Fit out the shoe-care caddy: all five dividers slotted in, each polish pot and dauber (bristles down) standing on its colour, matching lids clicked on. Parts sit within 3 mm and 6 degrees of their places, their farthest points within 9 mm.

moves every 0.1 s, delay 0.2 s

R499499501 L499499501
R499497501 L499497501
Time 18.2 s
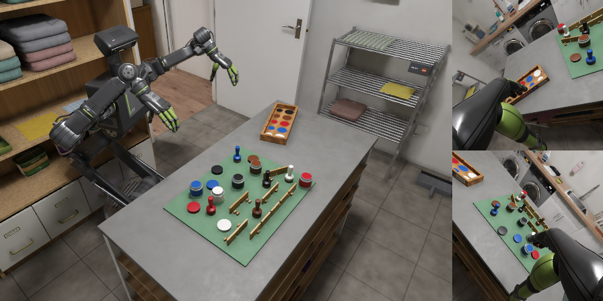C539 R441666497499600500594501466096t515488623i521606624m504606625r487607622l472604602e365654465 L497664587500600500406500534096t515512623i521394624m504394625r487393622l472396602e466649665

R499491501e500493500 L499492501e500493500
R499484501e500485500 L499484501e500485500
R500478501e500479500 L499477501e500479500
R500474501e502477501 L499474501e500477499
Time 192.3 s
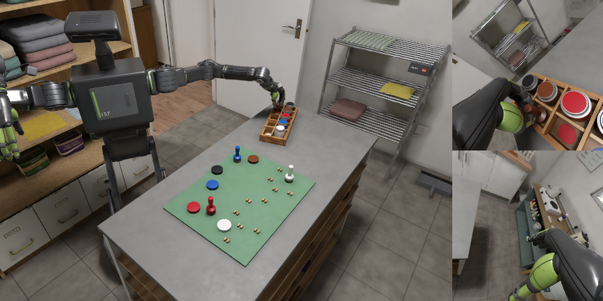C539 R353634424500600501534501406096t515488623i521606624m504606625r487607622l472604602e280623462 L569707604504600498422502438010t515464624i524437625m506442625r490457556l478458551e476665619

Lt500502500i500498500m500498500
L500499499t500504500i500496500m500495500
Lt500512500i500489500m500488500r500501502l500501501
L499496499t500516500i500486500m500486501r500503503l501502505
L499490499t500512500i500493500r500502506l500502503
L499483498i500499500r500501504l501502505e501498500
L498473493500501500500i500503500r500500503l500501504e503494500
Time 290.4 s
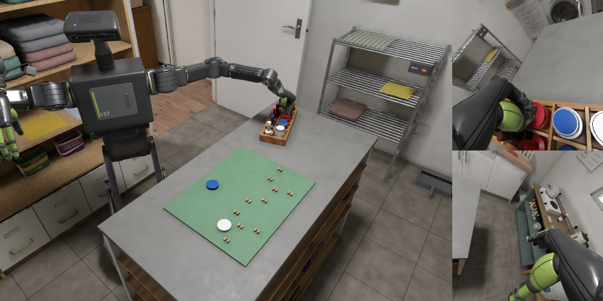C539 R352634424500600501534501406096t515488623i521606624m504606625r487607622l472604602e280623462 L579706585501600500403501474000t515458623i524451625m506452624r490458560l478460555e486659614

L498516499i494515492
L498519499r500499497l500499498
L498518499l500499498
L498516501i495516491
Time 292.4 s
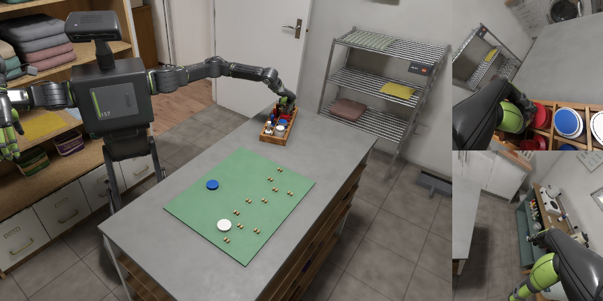C539 R353634424500600501534501406096t515488623i521606624m504606625r487607622l472604602e280623462 L578704585500600500403500474000t514456621i524452625m504451625r490458560l479460554e486658614

L497486488500504500500t500497497i500493501m496495499r500501500l500500501
L494482476500509500500t499529503i505470504m497471504r499500503l500500503
L490486461500514500500t498542502i503461502m497462503r500501506l500500504e504499497
L487492451500517500500t499541503i501467501m498468502l500501502e504503496
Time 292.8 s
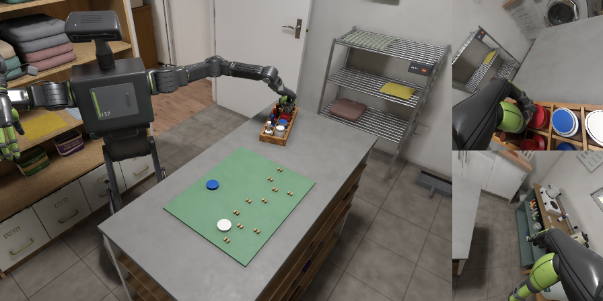C539 R353634424500600501534501406096t515488623i521606624m504606625r487607622l472604602e280623462 L578701582500600500402500478000t515453619i524449625m508447625r490459559l478460554e486658614

L485496448500519500500i498483498m499483498r500502504l500500502
L483498449500519500500t501508500r500500502l500500502
L481499450500519500500t501501501i498499499m500499499
L479499451500519500500i499500499m501500499r500500501
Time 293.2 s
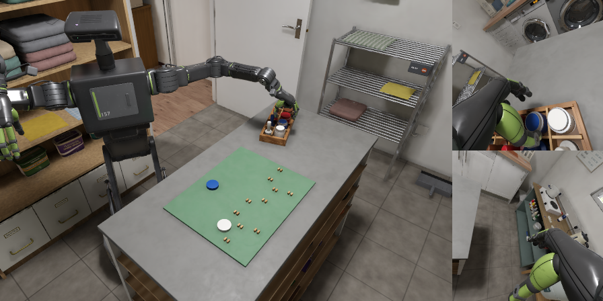C539 R353634424500600501534501406096t515488623i521606624m504606625r487607622l472604602e280622462 L572698561500600500400500504069t514496623i526412627m505411627r490460565l478460557e488657612

L477499453500519500500m501501499l501501501e508499493
L475499453499519500500t500499500e509501491
L474499453499519500500e509501491
L472499454500519500500
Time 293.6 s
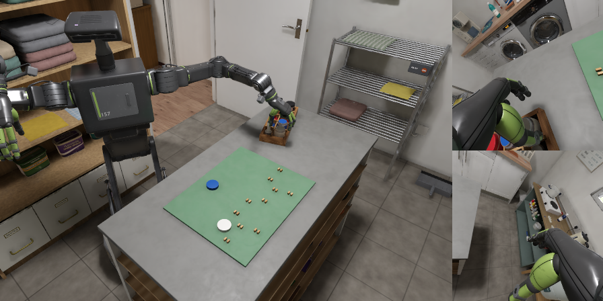C539 R353634424500600501534501406096t515488623i521606624m504606625r487607622l472604602e280623462 L562698540500600501405500532069t515496624i524412626m506411626r490460566l478460559e492656609

L470499456500519501500t500499501i499501500m500501500
L468499458499519501500
L467499459499518500500
L465499460500518500500e512498486
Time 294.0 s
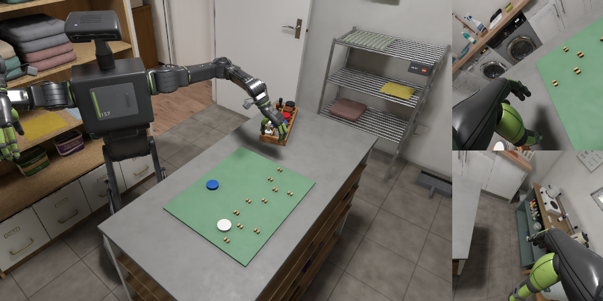C539 R353634424500600501534501406096t515488623i521606624m504606625r487607622l472604602e280623462 L550698520500600501419500558068t515495624i524412626m506412626r490460566l479461559e496655605

L463499462500519500500e512498485
L462499464500519500500e512496484
L461499465500519500500e513496481
L459499466499519501500
